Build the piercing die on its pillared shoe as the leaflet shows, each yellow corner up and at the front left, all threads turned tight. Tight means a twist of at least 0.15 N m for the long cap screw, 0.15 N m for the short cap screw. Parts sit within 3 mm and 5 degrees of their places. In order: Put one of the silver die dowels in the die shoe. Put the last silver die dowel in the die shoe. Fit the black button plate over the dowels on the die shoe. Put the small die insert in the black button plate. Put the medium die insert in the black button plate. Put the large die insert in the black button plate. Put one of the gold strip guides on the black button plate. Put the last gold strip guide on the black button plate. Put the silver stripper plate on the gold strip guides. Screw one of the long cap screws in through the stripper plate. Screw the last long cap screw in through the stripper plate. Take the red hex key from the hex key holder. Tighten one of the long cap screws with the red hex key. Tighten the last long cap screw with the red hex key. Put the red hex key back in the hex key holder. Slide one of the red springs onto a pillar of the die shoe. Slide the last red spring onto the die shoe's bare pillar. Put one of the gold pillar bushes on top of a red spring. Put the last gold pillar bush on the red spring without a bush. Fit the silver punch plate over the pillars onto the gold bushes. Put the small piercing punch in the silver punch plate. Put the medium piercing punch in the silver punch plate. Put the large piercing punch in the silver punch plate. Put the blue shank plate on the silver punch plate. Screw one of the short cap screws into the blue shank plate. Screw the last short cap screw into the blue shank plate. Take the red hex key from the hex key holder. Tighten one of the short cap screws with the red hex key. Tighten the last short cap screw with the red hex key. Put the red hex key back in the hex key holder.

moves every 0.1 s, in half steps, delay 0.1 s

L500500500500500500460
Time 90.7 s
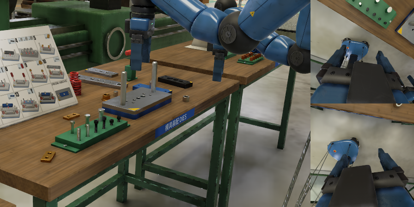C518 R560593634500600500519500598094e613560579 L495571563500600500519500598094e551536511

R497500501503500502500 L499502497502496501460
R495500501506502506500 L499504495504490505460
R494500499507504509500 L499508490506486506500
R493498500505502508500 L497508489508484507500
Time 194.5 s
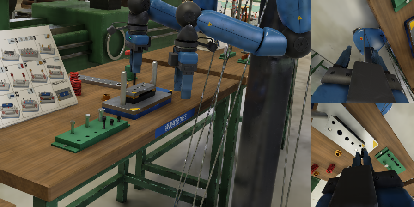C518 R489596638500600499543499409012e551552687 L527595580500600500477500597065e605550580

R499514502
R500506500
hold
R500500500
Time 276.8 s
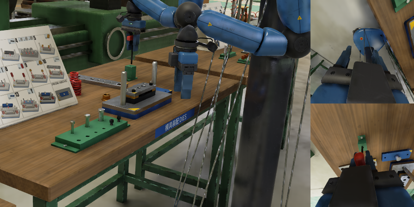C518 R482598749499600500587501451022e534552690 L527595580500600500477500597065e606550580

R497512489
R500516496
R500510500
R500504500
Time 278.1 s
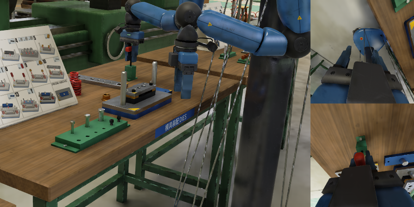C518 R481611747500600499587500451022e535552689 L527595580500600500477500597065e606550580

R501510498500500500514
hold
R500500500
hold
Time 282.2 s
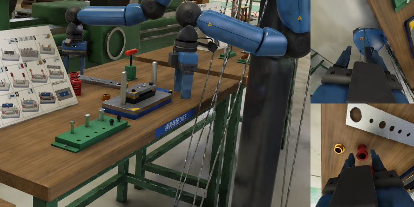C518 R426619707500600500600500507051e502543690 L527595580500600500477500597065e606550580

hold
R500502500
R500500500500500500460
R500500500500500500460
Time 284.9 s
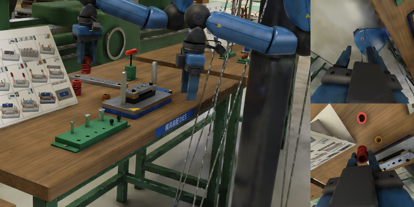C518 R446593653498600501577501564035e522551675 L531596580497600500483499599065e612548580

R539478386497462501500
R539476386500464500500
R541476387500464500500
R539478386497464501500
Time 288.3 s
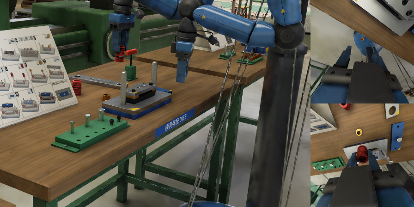C518 R474582666497600498554503584035e543546703 L529596629497600501518499598065e606548602

R511470434500480500500
R515468411500474500500
R519472400501470498500
R523480402501468498500
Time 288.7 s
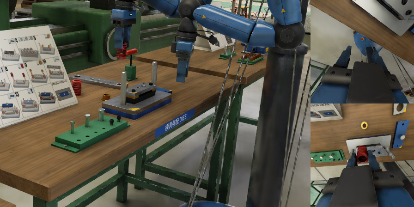C518 R476577653497600498542503591035e541543697 L529596629497600501518499598065e606548602

R521496417501472498500
R516512437501478498500
R511524462501486498500
R505526480501496498500
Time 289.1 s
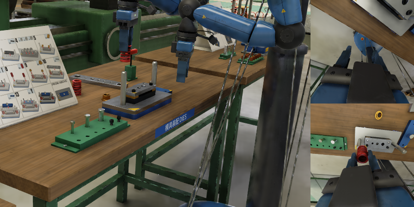C518 R481576634499600499521501598035e538539687 L530596629497600501518499598065e606548602

R502520492
R501510498
R500504500
R500502500
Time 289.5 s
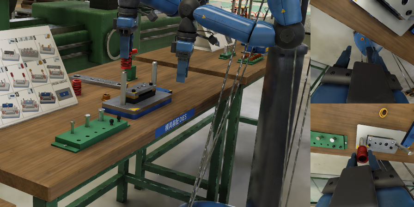C518 R481580631500600500520500598035e538538686 L529596629497600501518499598065e606548602

hold
hold
hold
R496506500500498500500
R494512499
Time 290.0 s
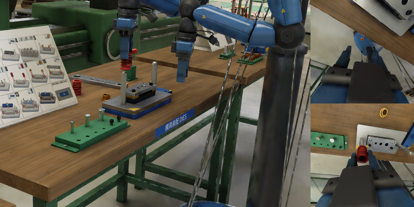C518 R481581631500600500520500598035e538538686 L529596629497600501518499598065e606548602

R497514498
R498514499500500500500
R500526500
R500538500
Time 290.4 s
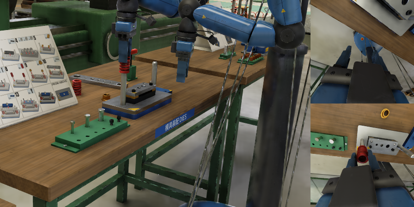C518 R480584631500600500519500598035e538538686 L529596629497600501518499598065e606548602

R500550500
R502558501
R502562501
R500562500
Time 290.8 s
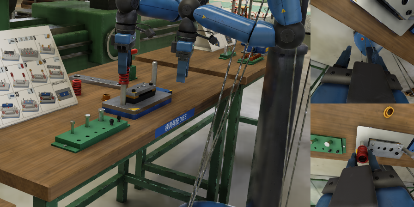C518 R480595631500600500519500598035e538538686 L529596629497600501518499598065e606548602

R500560500
R500556500
R500542500
R500526500
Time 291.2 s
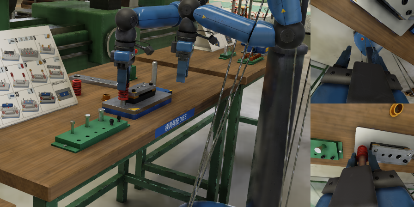C518 R480609631500600500519500598035e537538685 L529596629497600501518499598065e606548602

R502512501
hold
hold
R502504501500500500510
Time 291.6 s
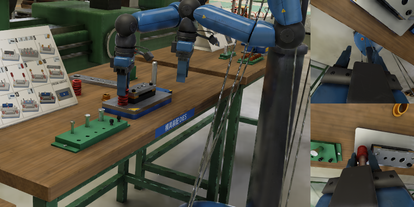C518 R480613631500600500519500598035e537537685 L530596629497600501518499598065e606548602

hold
hold
hold
hold
hold
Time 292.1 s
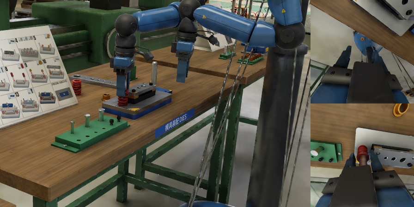C518 R480613631500600500519500598045e537537685 L530596629497600501518499598065e606548602

R501478503
R501454503
R489442503496502502500
R476448509495506504500
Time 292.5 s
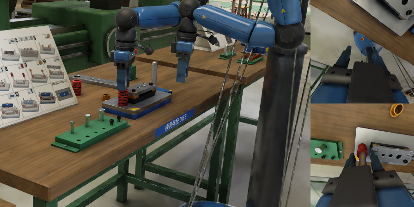C518 R480606631499600500519501598045e538538686 L529596629497600501518499598065e606548602

R467462520496510507500
R466474534498512508500
R481482556500512507500
R501486577501508505500
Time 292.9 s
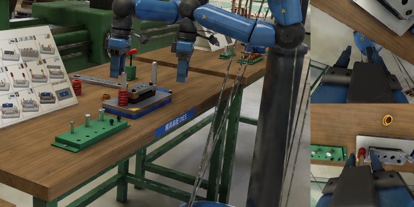C518 R474599635495600497525504597045e538539689 L530596629497600501518499598065e606548602

R523492595
R540494605502498501500
R553496610504496500500
R558498611504496500500
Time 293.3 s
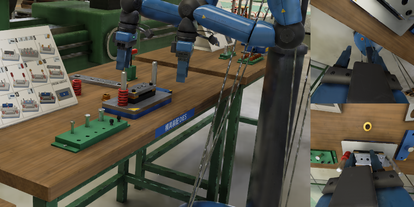C518 R479596658492600498528504596045e548547702 L529596629497600501518499598065e606548602

R561500610505494499500
R565502606505492499500
R574502599505490499500
R583502591505486496500
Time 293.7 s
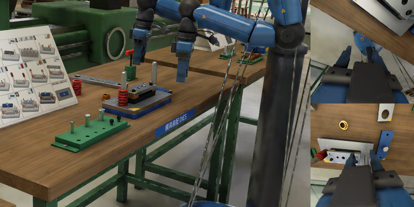C518 R493596682492600500523502597045e565552716 L529596629497600501518499598065e606548602

R595504579504480493500
R603506565502474492500
R603506549501472494500
R596504538500474493500
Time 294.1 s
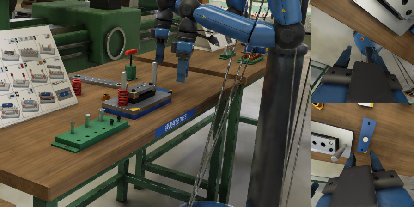C518 R514597698496600501507500600045e586552725 L530596629497600501518499598065e606548602

R576504529500478493500
R553504520500484496500
R533502510499492497500
R516502505499496497500
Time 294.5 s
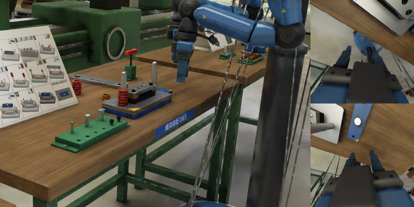C518 R529597704499600500492500600045e603548731 L530596629497600501518499598065e606548602

R505502503
R502500501
hold
hold
B500501499
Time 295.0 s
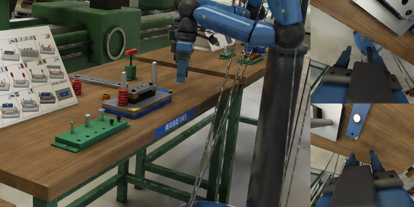C518 R530598704500600500491500600045e605547731 L529596629497600501518499598065e606548602

B500503497
B500508492
B500513485
B501518478
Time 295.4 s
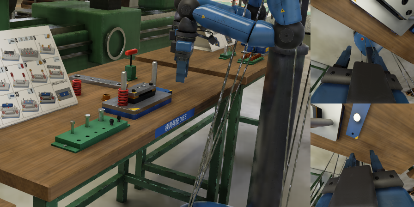C518 R531598703500600499493501600045e605547730 L529596629497600501520500598065e605548601

B501523473
B501529468
B501534462
B502537456
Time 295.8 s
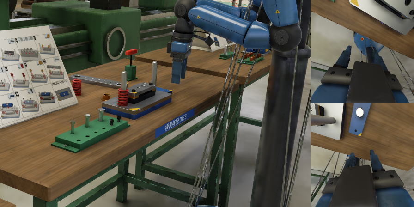C518 R534598698500600500502500600045e610547719 L525596623497600501528500596065e599548590

B502541452
B502545448
B502548444
B503550441
